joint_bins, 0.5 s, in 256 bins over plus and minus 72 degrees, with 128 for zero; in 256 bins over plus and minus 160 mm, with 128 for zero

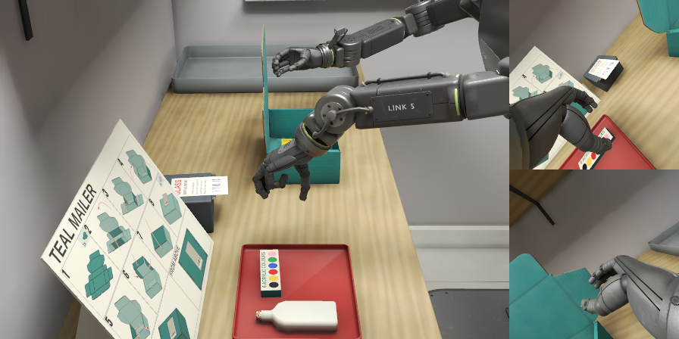R joints 37 61 -55 111 148 18 -3, 584 -179 173, 47 87 -14, 88 -46 10, 27, tips 13 20 104, 18 59 105, 4 59 105, -10 60 103, -24 61 92. L joints 107 67 -118 89 90 -40 11, 581 383 126, 0 0 -100, -98 21 0, 56, tips 13 -5 104, 19 -74 105, 5 -73 105, -9 -34 55, -18 -33 50. Torso joints 679. Camera 570 1424 719, 5 -88 -46, -100 -5 -3

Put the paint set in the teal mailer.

128 128 128 128 128 128 128 85 128 128 128 128 128 128 128 128 128 128 128 128 128 128 128 111 122 130 105 129 139 132 177 128 128 128 128 128 128 128 128 128 128 128 128 128 128 128 128
